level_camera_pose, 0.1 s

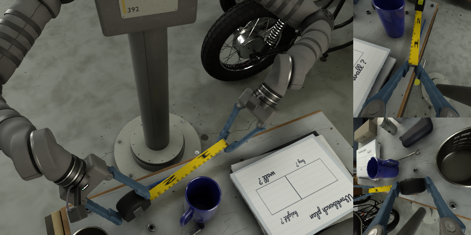R -104 688 223, 58 81 -11, -72 45 -53, 74. L 142 726 406, -54 75 -39, -59 0 81, 14. Camera 768, 1 83 56, 100 -1 0
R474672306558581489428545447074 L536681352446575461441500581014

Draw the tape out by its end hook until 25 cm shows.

R474677306560580490429547448064 L536685352448577462441500581000
